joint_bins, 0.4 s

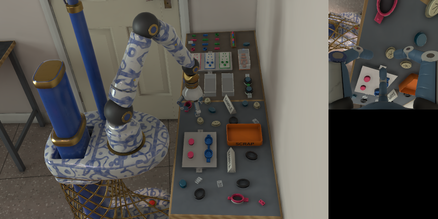R joints -49 28 -5 125 5 28 47, 322 259 821, -1 -1 -100, 99 -11 -1, 47, tips 0 -31 132, 27 16 133, -28 15 133. Torso joints 500. Base. Camera 447 -1066 2035, -14 73 -67, 99 10 -11

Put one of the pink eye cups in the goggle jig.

95 147 126 100 129 137 166 84 128 128 128 128 128 128 128 128 128 128 128 128 128
